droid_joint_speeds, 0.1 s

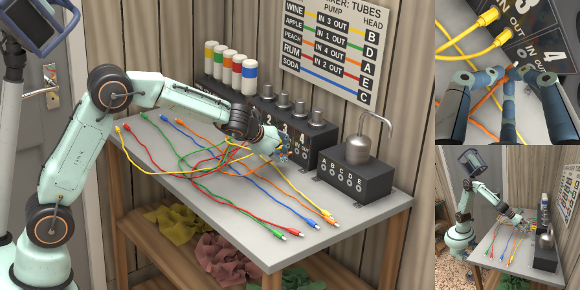R joints 18 10 95 55 25 5, 661 -119 58, 75 7 -66, 32 -91 27, 8, tips 0 -13 146, 8 4 143, -11 9 147. Torso joints 20. Base. Camera -453 -1343 975, 51 71 -48, 82 -58 1

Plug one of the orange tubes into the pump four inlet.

[-0.01, 0.01, 0.00, 0.01, -0.01, -0.01, 1.00, 0.000, -0.020, 0.009, 0.017, 0.011, 0.008, -0.012, 0.011, 0.001, 0.000, 0.000, 0.000, 0.00]
